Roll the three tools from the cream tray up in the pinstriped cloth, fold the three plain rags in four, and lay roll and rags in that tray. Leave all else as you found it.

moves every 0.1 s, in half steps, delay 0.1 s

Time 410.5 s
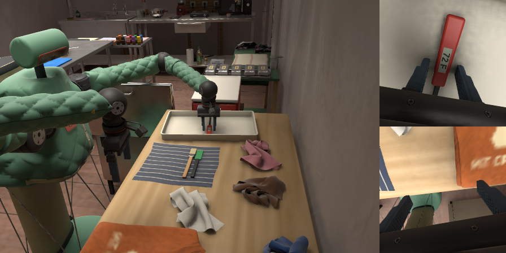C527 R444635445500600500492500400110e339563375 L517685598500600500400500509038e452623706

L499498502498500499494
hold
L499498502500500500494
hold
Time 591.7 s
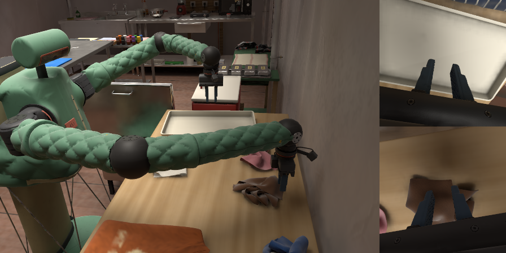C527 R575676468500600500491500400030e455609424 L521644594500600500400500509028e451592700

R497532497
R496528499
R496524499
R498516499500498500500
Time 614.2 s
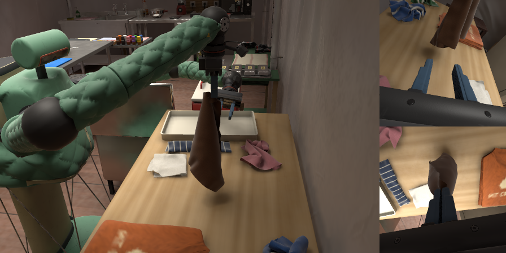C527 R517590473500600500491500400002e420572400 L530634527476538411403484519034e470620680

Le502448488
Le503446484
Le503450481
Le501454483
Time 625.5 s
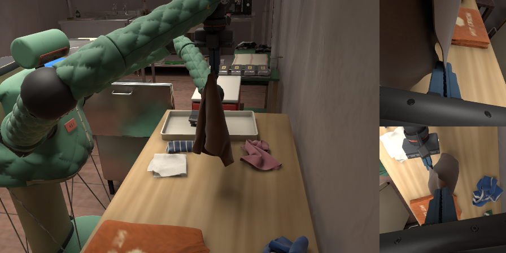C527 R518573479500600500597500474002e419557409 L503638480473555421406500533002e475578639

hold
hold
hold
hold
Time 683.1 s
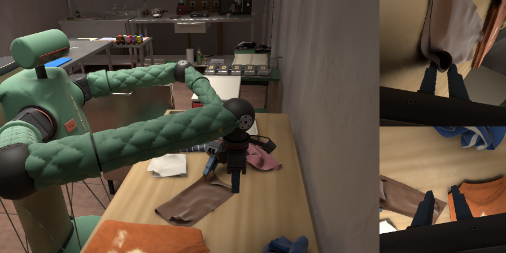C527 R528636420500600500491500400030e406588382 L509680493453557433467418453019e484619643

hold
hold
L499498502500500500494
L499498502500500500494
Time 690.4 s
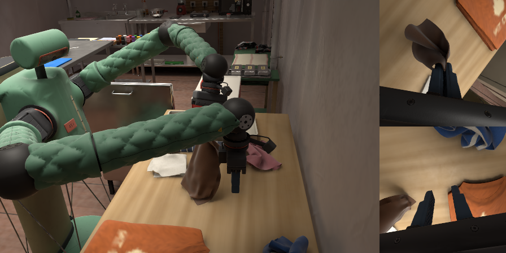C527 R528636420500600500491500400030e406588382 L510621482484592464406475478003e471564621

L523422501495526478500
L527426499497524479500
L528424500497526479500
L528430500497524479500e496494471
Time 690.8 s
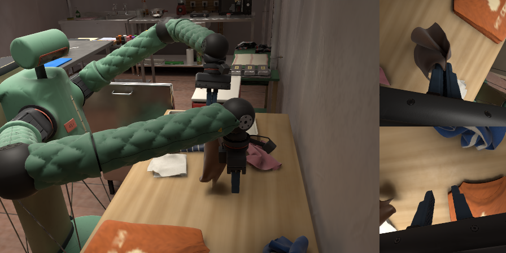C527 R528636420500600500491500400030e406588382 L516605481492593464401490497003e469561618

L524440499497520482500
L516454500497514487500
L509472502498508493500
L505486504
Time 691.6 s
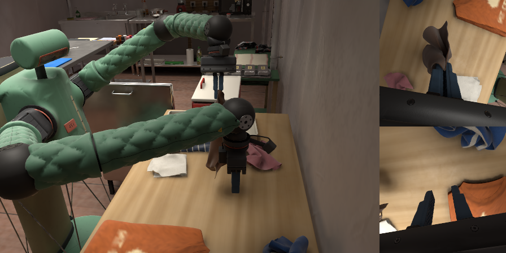C527 R528636420500600500491500400030e406588382 L520595481496593463400500509003e468558616

hold
hold
hold
hold
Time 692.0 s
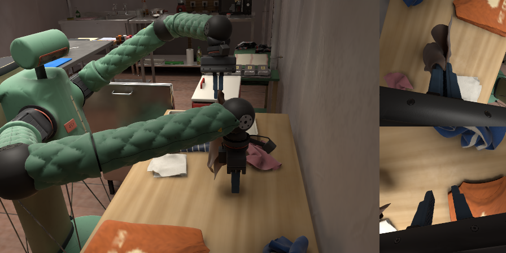C527 R528636420500600500491500400030e406588382 L520595481496593463400500509003e468558616

hold
hold
hold
hold
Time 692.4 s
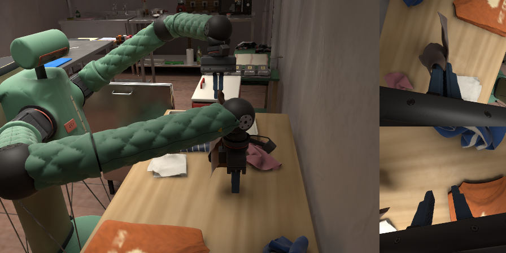C527 R528636420500600500491500400030e406588382 L520595481496593462400500509003e468558616

hold
hold
hold
hold
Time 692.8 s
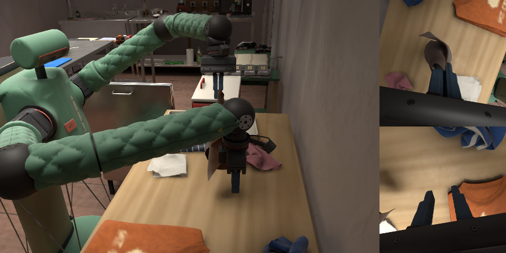C527 R528636420500600500491500400030e406588382 L520595481496593462400500509003e468558616

hold
hold
hold
hold
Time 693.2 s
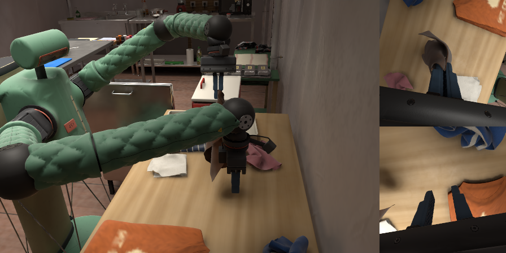C527 R528636420500600500491500400030e406588382 L520595481496593463400500509003e468558616

hold
hold
hold
hold
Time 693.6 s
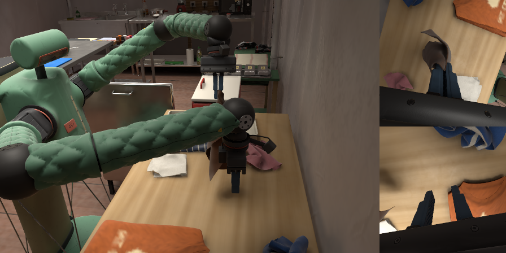C527 R528636420500600500491500400030e406588382 L520595481496593462400500509003e468558616

hold
hold
hold
hold
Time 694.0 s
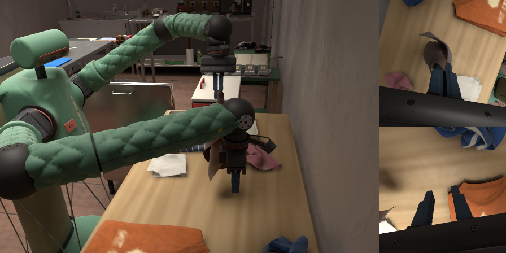C527 R528636420500600500491500400030e406588382 L520595481496593463400500509003e468558616

hold
hold
hold
hold
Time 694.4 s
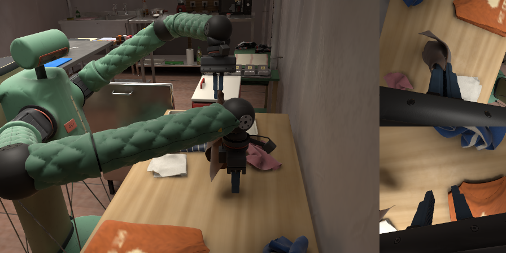C527 R528636420500600500491500400030e406588382 L520595481496593463400500509003e468558616

hold
hold
hold
hold
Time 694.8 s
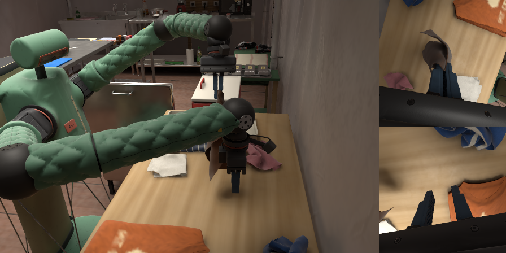C527 R528636420500600500491500400030e406588382 L520595481496593462400500509003e468558616

hold
hold
L496496505501500498500
L496498507507500498500
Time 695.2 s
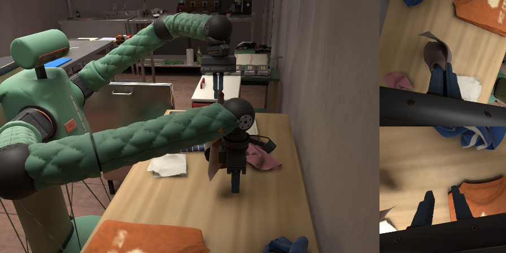C527 R528636420500600500491500400030e406588382 L520595481497593463400500509003e468558616

L494498513514500499500
L490498518518500500500
L489498522523500498500
L490498525527500496500
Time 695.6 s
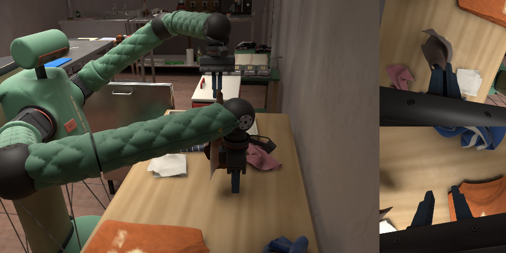C527 R527636420500600500491500400030e406588382 L519595484498597475400500509003e465555613

L488498527528500497500
L488498527528500497500
L488498527528502497500
L488496527527500496500e487488453
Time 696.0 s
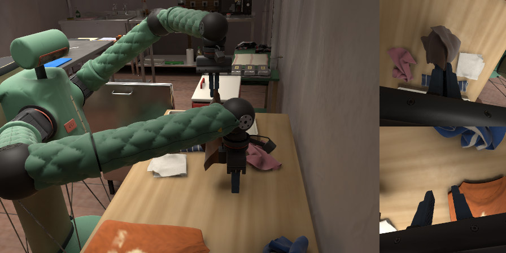C527 R528636420500600500491500400030e406588382 L517596489499600494400500509003e463551608

L488496527527500496500e486488452
L487496528528500497500
L488494527528500497500
L488496527528500497500
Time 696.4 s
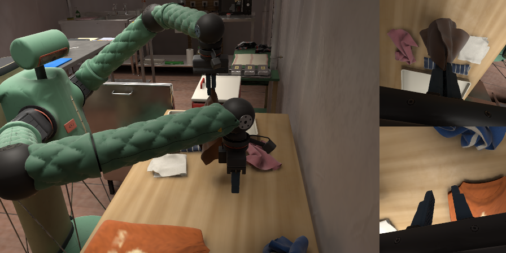C527 R527636420500600500491500400030e406588382 L515595495502599516400500509003e457545601

L488496527529500496500
L490496528528500497500
L488494527528500497500e490498450
L488494527528500497500e479488444
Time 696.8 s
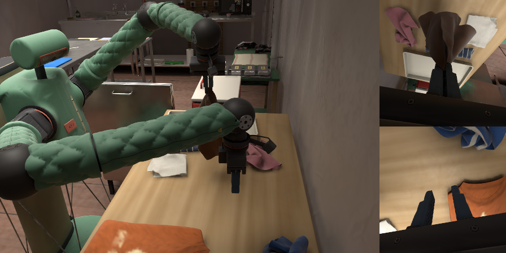C527 R528636420500600500491500400030e406588382 L513595500503593536400500509003e454541595

L487492525528500497500e470482439
L488494524528500497500e478492442
L489494522524500496500
L492494522521500497500
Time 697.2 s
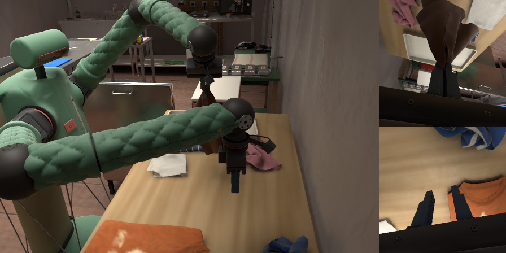C527 R527636420501600500491500400030e406588382 L511595505505584554400500509003e447536587

L494494516517500498500
L497496510
L495496506503500500500
L496496505
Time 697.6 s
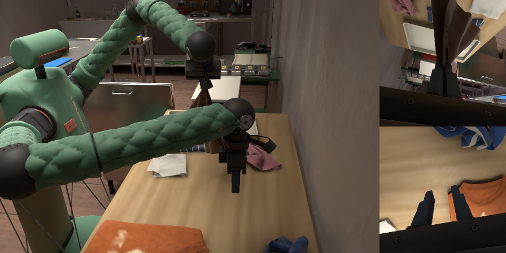C527 R528636420500600500491500400030e406588382 L511594507506579561400500509003e446535585

hold
hold
hold
hold
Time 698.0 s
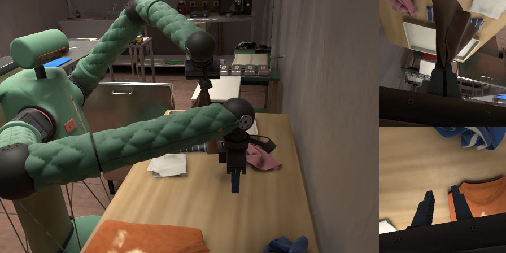C527 R527636420500600500491500400030e406588382 L511594507506579561400500509003e446535585

hold
hold
hold
hold
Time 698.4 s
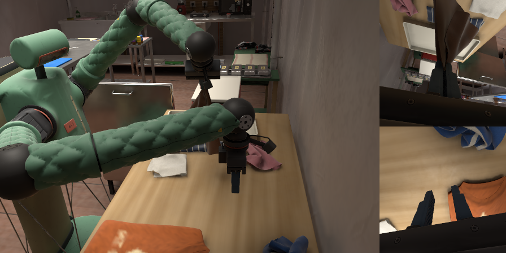C527 R528636420500600500491500400030e406588382 L511594507506579561400500509003e446535585

hold
hold
hold
hold
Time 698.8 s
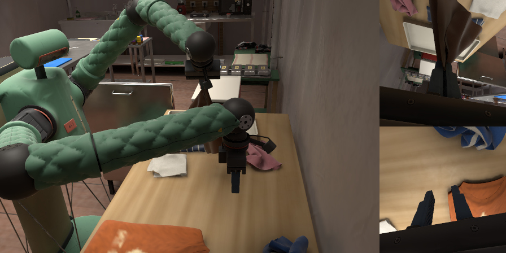C527 R528636420500600500491500400030e406588382 L511594507506579561400500509003e446535585

hold
hold
hold
hold
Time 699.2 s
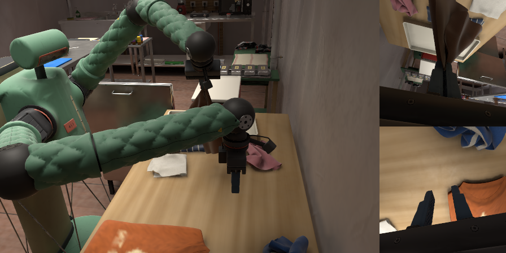C527 R528636420500600500491500400030e406588382 L511594507506579561400500509003e446535585

hold
hold
hold
hold
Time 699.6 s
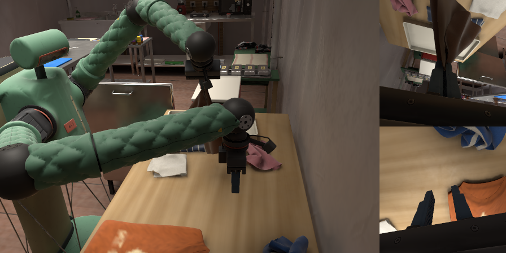C527 R528636420500600500491500400030e406588382 L511594507506579561400500509003e446535585

hold
hold
hold
hold
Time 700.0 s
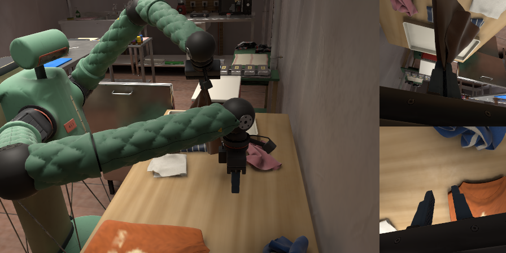C527 R528636420500600500491500400030e406588382 L511594507506579561400500509003e446535585

hold
hold
hold
hold
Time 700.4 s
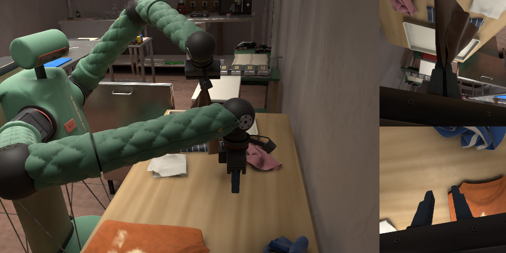C527 R528636420500600500491500400030e406588382 L511594507506579561400500509003e446535585

hold
hold
hold
hold
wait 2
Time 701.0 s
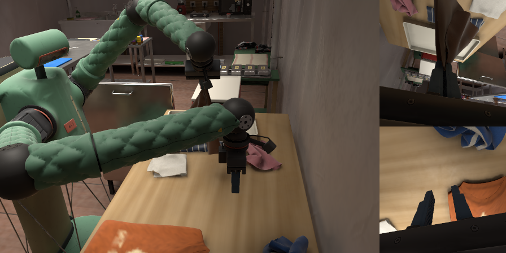C527 R528636420500600500491500400030e406588382 L511594507506579561400500509003e446535585

L497498503497500500500
L497498500492500501500
L497496497487500500500
L497496497486500501500
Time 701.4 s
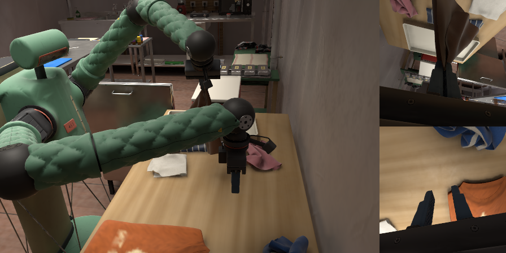C527 R528636420500600500491500400030e406588382 L510594506505582558400500509003e447535588

L497498497483500502500
L497498497483500502500
L497498497483500502500
L495498496483500502500
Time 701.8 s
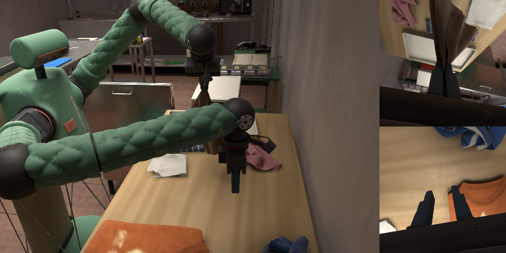C527 R528636420500600500491500400030e406588382 L510594505505588548400500509003e449536593

L495496496483500502500
L497496497483500502500e513514506
L498496496482500500500
L497494495482500500500
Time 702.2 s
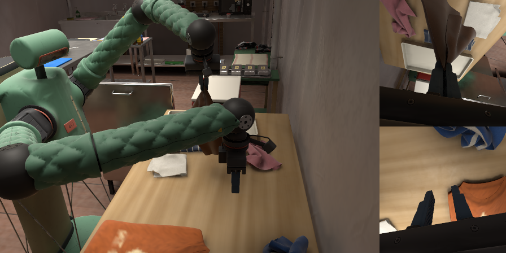C527 R528636420500600500491500400030e406588382 L510594504504593536400500509003e450536598

L495496496483500502500
L497498497485500503500
L498498499486500501500
L496496499489500501500
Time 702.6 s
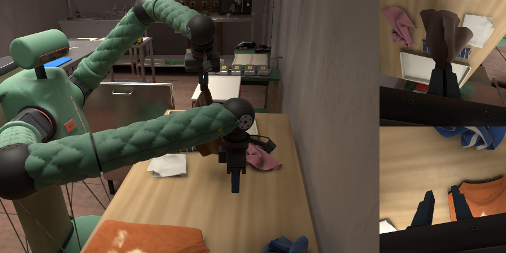C527 R527636420500600500491500400030e406588382 L510594502503597526400500509003e451537603

L496496499
hold
hold
hold
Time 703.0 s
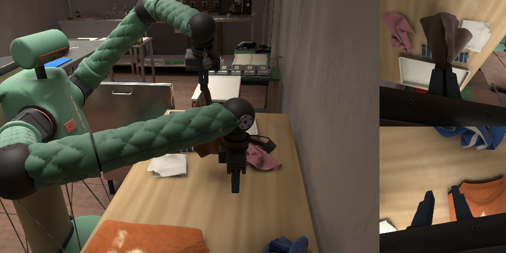C527 R527636420500600500491500400030e406588382 L510594502502598521400500509003e452537605

hold
hold
hold
hold
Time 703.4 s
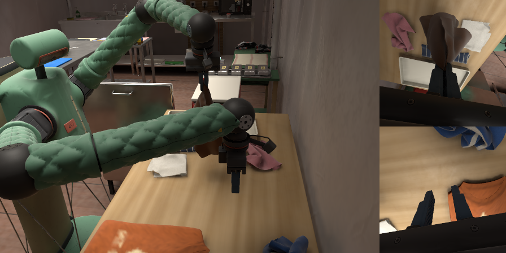C527 R528636420500600500491500400030e406588382 L510594502502598521400500509003e452537605

L496496505
hold
hold
hold
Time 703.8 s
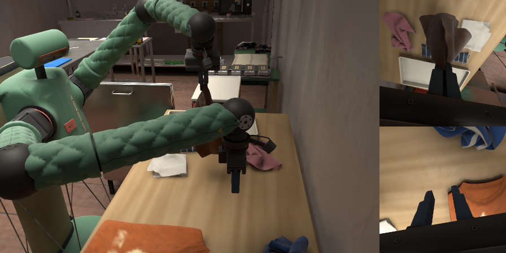C527 R528636420500600500491500400030e406588382 L510594502502598521400500509003e452537605

hold
hold
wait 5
R498494506501496498500
R497492510503494497500
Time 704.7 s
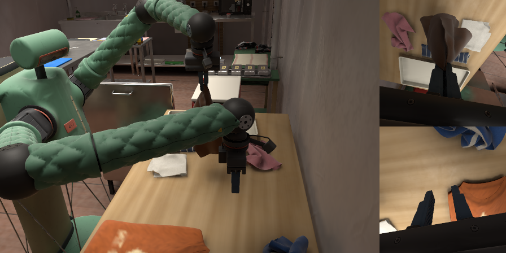C527 R528636420501600500491500400030e406588382 L510594502502598521400500509003e452537605

R496490515506488492500 L499498504503500500500
R495488519509484489500 L498498506506500499500
R492486522512480486500 L496496505506500499500
R491482526514476483500 L499496504506500499500
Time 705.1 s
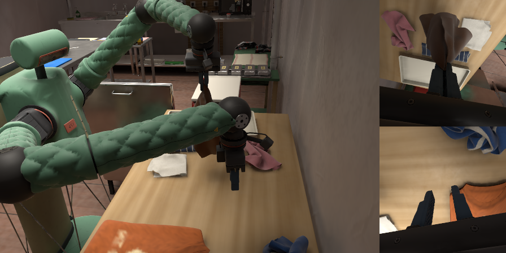C527 R527635423506600505501505400030e402591380 L510594502502597524400500509003e451537604

R490482528514476483500 L499498504507500498500
R490482528514476483500e486516488 L498498506507500498500
R491482529514474483500 L498496506507500501500
R491480529514476483500 L498496506507500501500
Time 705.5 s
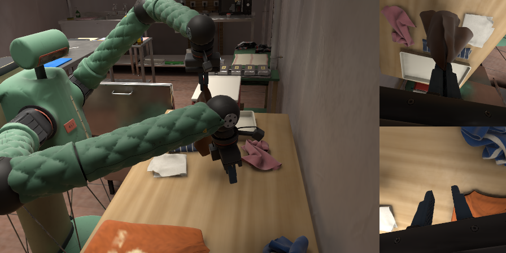C527 R525632429517597518521514403030e397594376 L510594503503596529400500509003e451537601

R491482529516476484500 L498498506507500498500
R490482528517476483500 L499498507507500498500
R488484527514476483500 L499496507507500498500
R488482529514476483500 L498498506506500499500
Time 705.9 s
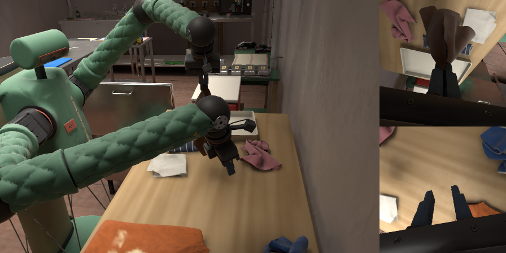C527 R524629433523592531538520410030e394598373 L510594504503594533400500509003e450537600

R490482531514476483500 L498498506506500499500
R490482528514476483503e495518493 L498496506508500499500
R488480529514474483500e497518495 L498496506508500499500
R487480528516474484500e498518496 L496496505506500499500
